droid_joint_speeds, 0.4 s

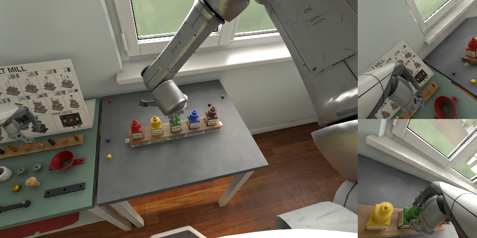R joints 110 28 -127 105 -115 58 -42, 573 -103 112, 0 0 -100, 89 -46 0, 31, tips 14 24 134, 25 72 136, 7 72 135, -11 44 72. L joints 90 94 -123 132 29 -32 80, 538 363 191, 0 0 -100, -98 21 0, 13, tips 15 -30 134, 17 -71 135, 7 -47 81, -11 -44 72. Torso joints 715. Base. Head -13 51. Camera 130 -14 657, 61 -14 -78, -23 -97 0

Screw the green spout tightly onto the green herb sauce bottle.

[0.00, 0.00, 0.00, 0.00, 0.00, 0.00, 0.00, 0.87, 0.004, 0.045, -0.010, -0.002, -0.014, -0.004, 0.000, -0.012, -0.004, 0.000, 0.001, -0.006, 0.00, 0.00, 0.00, 0.00, 0.00, 0.00, 0.00, 0.87, 0.000, 0.000, 0.000, 0.000, 0.000, 0.000, 0.000, 0.000, 0.000, 0.000, 0.000, 0.000, 0.000, 0.000, 0.000, 0.000, 0.00, 0.00]
